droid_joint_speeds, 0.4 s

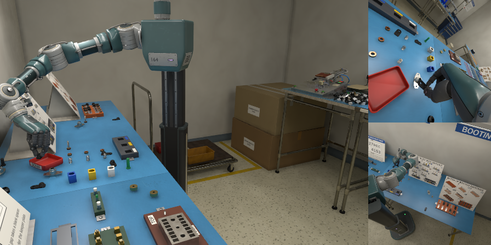R joints 67 52 -86 62 -56 68 71, 567 -280 989, 17 3 -99, -22 98 0, 0, tips 15 36 124, 16 58 125, 6 44 66, -10 40 58, -21 40 52. Torso joints 880. Base. Camera 1281 463 1389, -91 -27 -30, -29 96 1

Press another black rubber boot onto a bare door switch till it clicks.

[0.25, -0.07, -0.19, 0.27, -0.30, 0.89, -0.47, 1.00, 0.000, 0.000, 0.000, 0.000, 0.000, 0.000, 0.000, 0.001, -0.002, 0.000, 0.002, -0.003, -0.001, 0.002, -0.002, 0.000, 0.000, 0.000, 0.000]
